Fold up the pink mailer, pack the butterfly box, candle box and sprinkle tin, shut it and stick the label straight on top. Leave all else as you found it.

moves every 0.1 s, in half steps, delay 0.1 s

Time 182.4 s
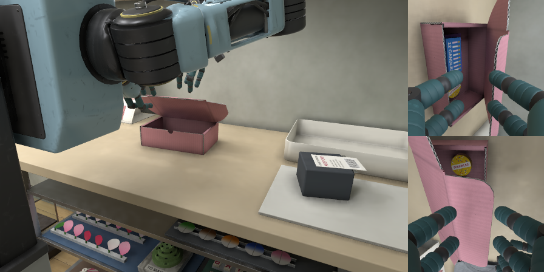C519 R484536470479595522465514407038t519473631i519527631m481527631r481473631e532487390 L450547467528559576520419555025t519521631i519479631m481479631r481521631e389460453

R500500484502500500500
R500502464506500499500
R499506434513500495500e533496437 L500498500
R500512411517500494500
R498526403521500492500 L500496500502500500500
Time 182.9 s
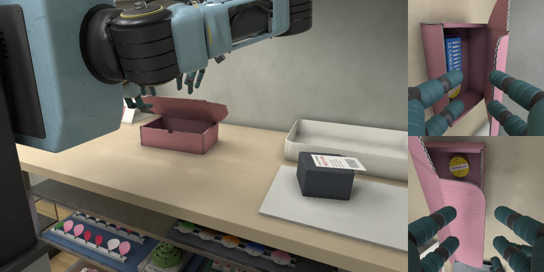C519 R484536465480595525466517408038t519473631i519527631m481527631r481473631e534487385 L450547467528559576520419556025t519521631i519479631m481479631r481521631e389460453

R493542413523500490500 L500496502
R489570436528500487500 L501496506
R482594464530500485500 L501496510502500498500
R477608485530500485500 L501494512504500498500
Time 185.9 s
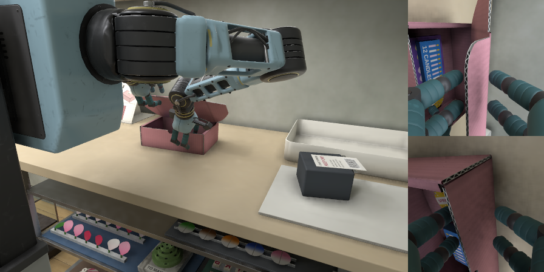C519 R482582471499582557458552425038t519473631i519527631m481527631r481473631e534509391 L455547481529555578519416551025t519521631i519479631m481479631r481521631e389462455

hold
Rt500505500i500496500m500495500r500505500 Lt500495500i500505500m500506500r500495500
Rt500505500i500496500m500495500r500505500 Lt500495500i500505500m500506500r500495500
Rt500505500i500496500m500495500r500505500 Lt500495500i500505500m500506500r500495500
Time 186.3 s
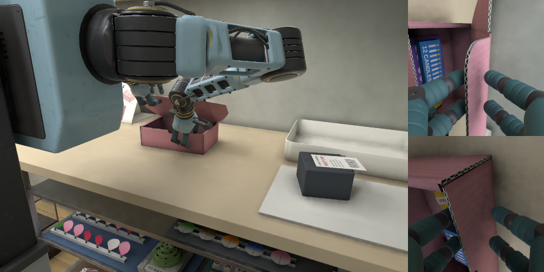C519 R482582471499582557458552425029t519478631i519523631m481522631r481478631e534509391 L455547481529555578519416551016t519515631i519484631m481485631r481516631e389462455

Rt500505500i500496500m500495500r500505500 Lt500495500i500505500m500506500r500495500
Rt500505500i500496500m500495500r500505500 Lt500495500i500505500m500506500r500495500
Rt500505500i500496500m500495500r500505500 Lt500495500i500505500m500506500r500495500
Rt500505500i500496500m500495500r500505500 Lt500495500i500505500m500506500r500495500
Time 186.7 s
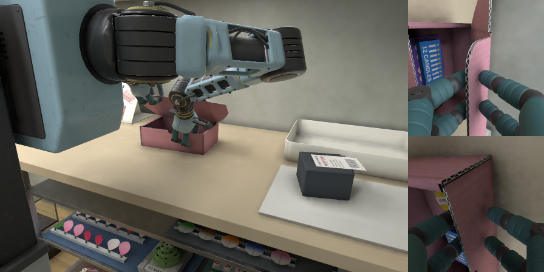C519 R482582471499582557458552425019t519484631i519519631m481516631r481483631e534509391 L455547481529555578519416551004t519510631i519489631m481491632r481510631e389462455

Rt500505500i500496500m500495500r500505500 Lt500500499i500505500m500501499r500495500
Rt500505500i500496500m500495500r500505500 Lt500494497i500508496m500510495r500492496
Rt500505500i500496500m500495500r500505500 Lt500484491i500522487m500524485r500478487
Rt500505500i500501500m500495500r500505500 Lt500476486i500533476m500536475r500467476
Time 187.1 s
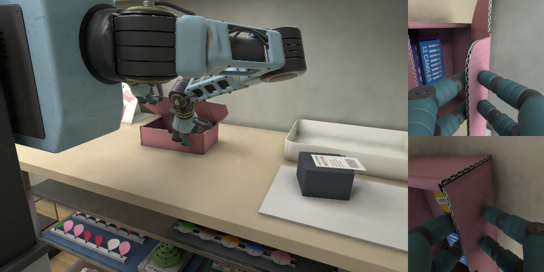C519 R482582471499582557458552425009t519489631i519515631m481512631r481488631e534509391 L455547480529555578519416551001t519509631i519492632m481492632r481509632e389462455

Rt499500500m500501500r500505500 Lt500475484i500535473m500538471r500464473
Rt500502499i500499500m500497499r500502499 Lt500476485r500466474
Rt500511495i500484494m500482492r500516492
Rt500521488i500470484m500469481r500528481
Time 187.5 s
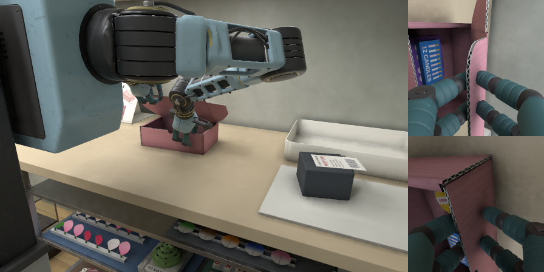C519 R482582471499582557458552425006t519491631i519514631m481511631r481492631e534509391 L455547480529555578519416551000t519506630i519493630m481494631r481506630e389462455

Rt500526484i500465476m500462472r500536473
R498498496500500500500t500524484i500469478 L498498500
R497498494i500470480r500534474 L498494498
R493496487498500502500e500494500 L498486498
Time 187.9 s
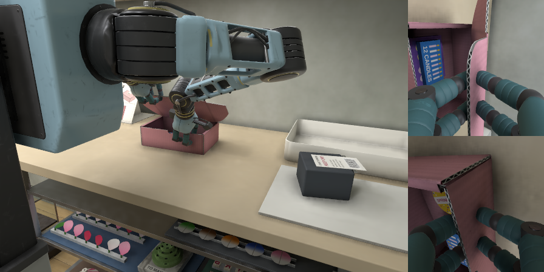C519 R482582471498583556459551424000t519494630i519507628m481508630r481494630e534509391 L455547481530555578519416551000t519506630i519493630m481494631r481506630e389462455

R490496481494502501500t500523485e500490502 L496478498500500500500
R487496472492502503500e500492500 L496472500502502498500
R484496464490502503500e505492494 L498466502
R480496458487500505500e505494492 L500462504502504498500
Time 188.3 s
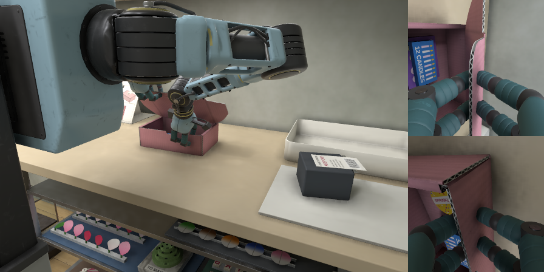C519 R480582468498585553458547423000t519494630i519507628m481508630r481494630e534508391 L455543481531554578519416551000t519506630i519494630m481494631r481506630e387460454

R479498453485500506500e505494492 L501460506502504500500
R479498451483500506500e502492496 L501462508504504498500
R477498451483502508500 L503466510
R477498449483502506500 L505470513502502498500
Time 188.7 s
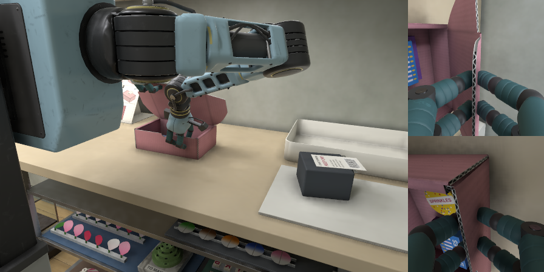C519 R477582460495589545456539419000t519495629i519508629m481508630r481494630e535507389 L455537482533553578521415549000t519506630i519494630m481494630r481506630e382457453

R477496451485500506500 L506474515502502498500
R479498451485500506500 L507480513504504498500
R479498453485500508500 L505488507
R481500456485500506500 L500494496504502498500t500476486i500533475m500535473r500466474
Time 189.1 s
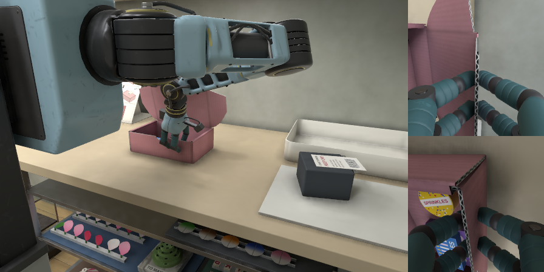C519 R473582452491592537455530416000t519495629i519508629m481508630r481495630e535506388 L457533484536552578521414547000t519507630i519494630m481494630r481507630e379456452

R484500462487500507500 L496500485502502498500
R487498470489500505500 L490504479
R490498477t500521487i500469479 L490506481e508496497
R492498485496500502500 L491506487
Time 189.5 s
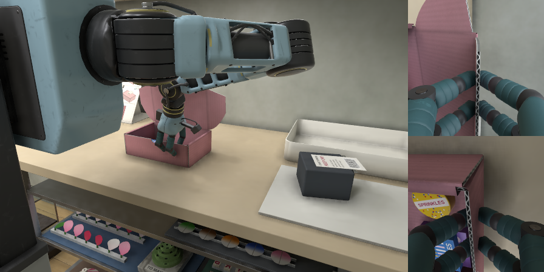C519 R471582446488595530454522414000t519495629i519508629m481508630r481495629e536506387 L457532482538550578521414546000t519507630i519495630m481495630r481507630e378456452

L495506493
hold
hold
L499508506506502499500
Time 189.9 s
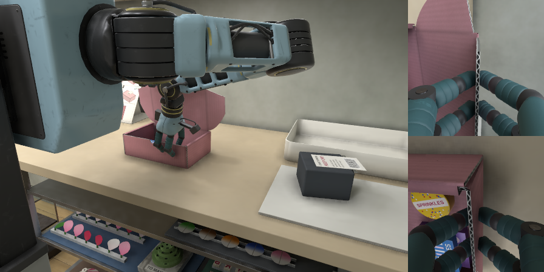C519 R470582445488595529453520414000t519495629i519508629m481508630r481495629e536506387 L456532480538550578521413545000t519507630i519495630m481495630r481507630e379455451

L503512512513504495500
L506522519521504490500
L508532521528502485500t500475485i500532476m500534475r500465473
L511540525534500484500
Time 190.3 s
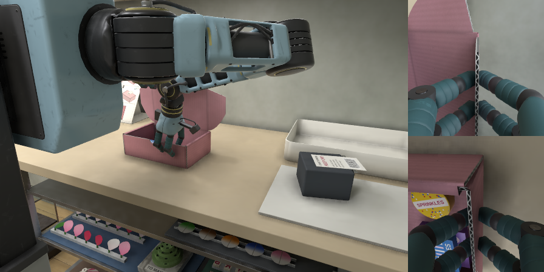C519 R470582445488595529453520414000t519495629i519508629m481508630r481495629e536506387 L457534482541542581519409538000t519507630i519495630m481495630r481507630e381456452

L513544532536500482500e580556519
L514546536534500482500e581564515
L514546536532500483500
L511538529524500486500
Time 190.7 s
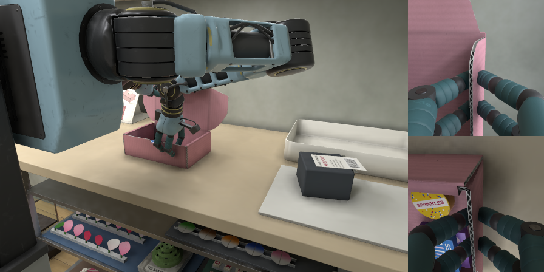C519 R470582445488595529453520414000t519495629i519508629m481508630r481495629e536506387 L460539488545520587509402518000t519507630i519494630m481494630r481507630e393465456

Rt500520488i500469477 L508530521517500492500t500476485i500534474m500535473
hold
hold
hold
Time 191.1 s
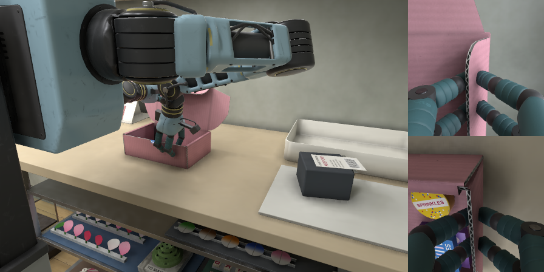C519 R470582445488595529453520414000t519495629i519508629m481508630r481495629e536506387 L462543492545508589504400507000t518506630i519494630m481494631r481507630e400473457

hold
L501510510494500501500
L508514523489500505500
L514520536487500507500e484512516
L518528542487500507500e479524526
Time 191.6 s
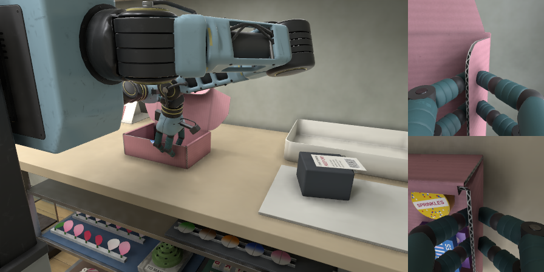C519 R470582445488595529453520414000t519495629i519508629m481508630r481495629e536506387 L463543493545509589504400508000t518506630i519494630m481494631r481507630e400473457

L518534542487502505500e483532526
Rm500464472 L516536540489502505500
L513534532
L510530523e496530516
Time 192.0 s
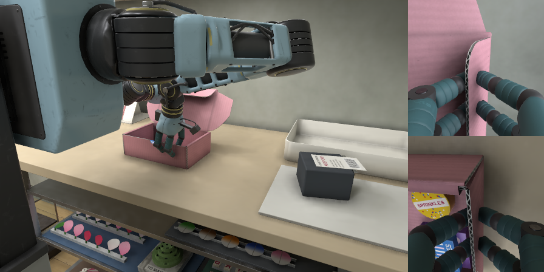C519 R470582444487595529454520414000t519495629i519508629m481508630r481495629e536506387 L467547501545515588507401513000t519506630i519494630m481494631r481507630e398477461

L505522513
hold
hold
Rt500519489i500468477r500532476
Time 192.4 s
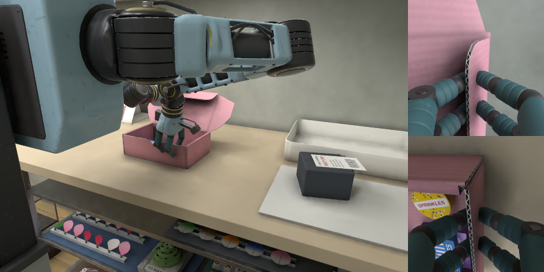C519 R470582444487595529454520414000t519495629i519508629m481508630r481495629e536506387 L469550504545516588508401514000t519506630i519494630m481494631r481507630e398480463

Lt500477487i500535473m500536472
hold
L495510493496500502500
L493518491492500503500
L491522491
L491520491492500503500
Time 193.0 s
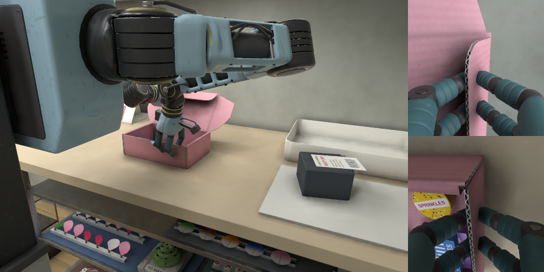C519 R470582444487595529454520414000t519495629i519508629m481508630r481495629e536506387 L468551504544518588508402516000t519506630i519494630m481494631r481507630e397481463

L490504483
L485482470
L477462453494502501500
L470450440492502503500
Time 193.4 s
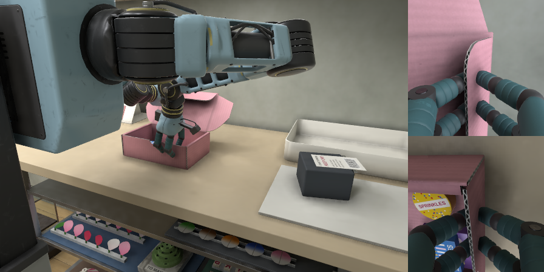C519 R470582444487595528454520414000t519495629i519508629m481508630r481495629e536506387 L467550502543520588509402518000t519506630i519493631m481494631r481507630e396480463

L467446434487502507500e462438482
L465448432483502508500e458434477
L465454434481502510500
L467462436481500510500
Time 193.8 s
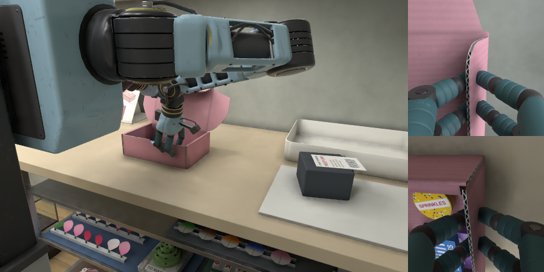C519 R470582444487595529454520414000t519495629i519508629m481508630r481495629e536506387 L462541493543526587512403523000t519506630i519493631m481494631r481506630e390470460

L472472445483500508500
L479482455487500505500t500478487i500535471
Rt500519490i499468476m499463471 L485490470
L490496483496502502500
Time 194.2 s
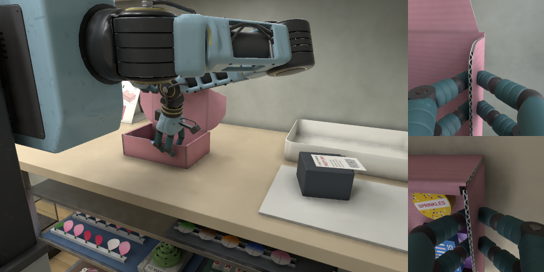C519 R470582445487595529454520414000t519495629i519508629m481508630r481495629e536506387 L457536483541537583516407533000t519506630i519494630m481494631r481507630e384463457

L495498491
hold
L498500498500500500500
hold
Lt500483491i500528481m500529481r500472482
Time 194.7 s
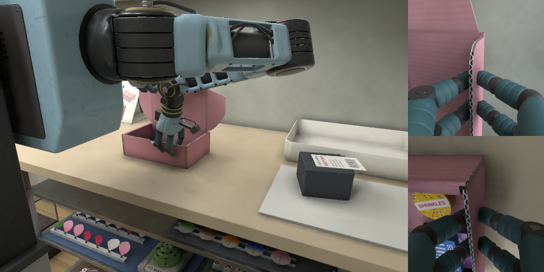C519 R470582445488595529454520414000t519495629i519508629m481508630r481495629e536506387 L457536482542538583517407534000t519506630i519494630m481494631r481507630e383462457

Lt500494497i500510495m500511495r500490495
Lt500501500i500499500m500499500r500501500
Lt500503500i500497500m500497500r500503500
Lt500504500i500495500m500495500r500504500
Lt500513500i500487500m500485499r500513500
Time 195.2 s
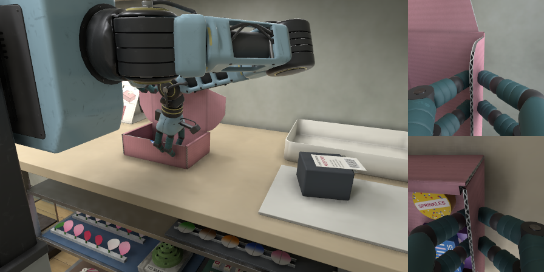C519 R470582445488595529454520414000t519495630i519508629m481508630r481495629e536506387 L457536482542538583517407534001t519509630i519492631m481492631r481509631e383462457

Lt500514500m500487499r500513500
Lt500508501m500491500r500508501
Li500496500
hold
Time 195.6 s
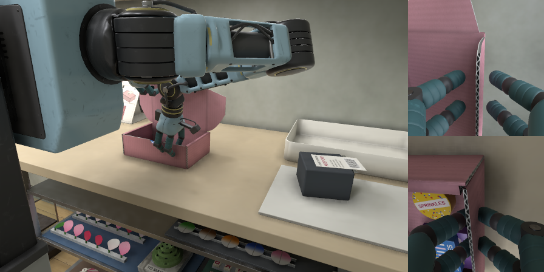C519 R470582445488595529454520414000t519495630i519508629m481508630r481495629e536506387 L457536482542538583517407534025t519522630i519480631m481480631r481521631e383462457

hold
hold
Rt500514492i499474483m499470479r499525483 L495496493t500505500i500495500m500495500r500505500
Rt500505498i500491496m500489495r500509496 L492492485e499492492
Rt500499500i500501500m500501500r500499500 L485486472e497486490
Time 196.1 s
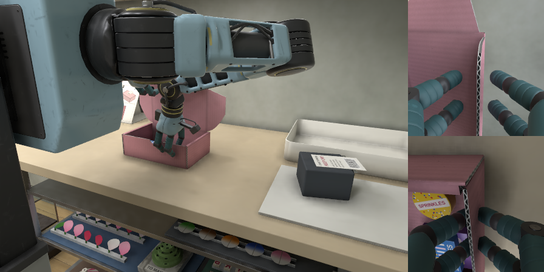C519 R470582445488595529454520414000t519495630i519508629m481508630r481495629e536506387 L457536482542538583517407534028t519522631i519478631m481478631r481521631e383462457

Rt500497500i500503500m500503500r500497500 L480482460e493482487
Rt500495500i500504500m500504500r500495500 L473478453498500500500e487482487
Rt500480500i500519500m500517499r500481500 L469478454496500500500
Rt500480501i500520501m500518500r500480501 L461480474484504502500
